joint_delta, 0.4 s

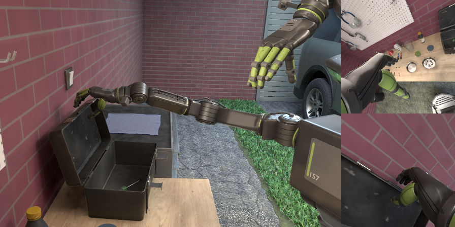R joints 88 60 -63 56 37 -37 36, 676 -634 332, 58 -33 -74, 64 -37 67, 49, tips 15 15 124, 21 80 125, 4 78 125, -12 80 120, -28 80 110. L joints 156 8 -93 66 116 -102 60, 360 -13 560, 0 0 -100, -100 0 0, 96, tips 15 12 123, 21 -106 124, 4 -106 125, -13 -107 122, -28 -104 102. Torso joints 436. Camera 868 496 701, -42 -85 -32, -90 43 3

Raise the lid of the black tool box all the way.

R501505501512498492504501t500499500i500499500m500501500r500500501l500502500
